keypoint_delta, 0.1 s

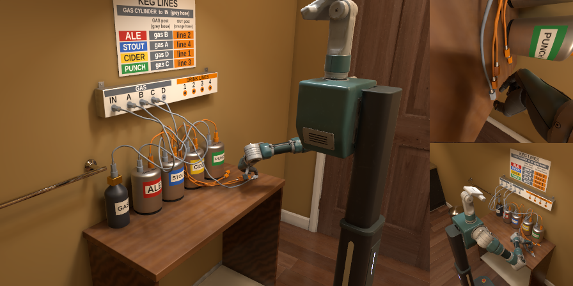R 190 680 1554, 55 67 50, -77 18 61, 12, tips 15 27 124, 15 66 125, 6 43 74, -10 40 66, -21 39 60. Base. Camera 727, 0 32 95, 100 -1 0

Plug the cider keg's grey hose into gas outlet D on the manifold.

R505504509498500502504500496t500500500i500499501m500500500r500500499l500500500 B500500500
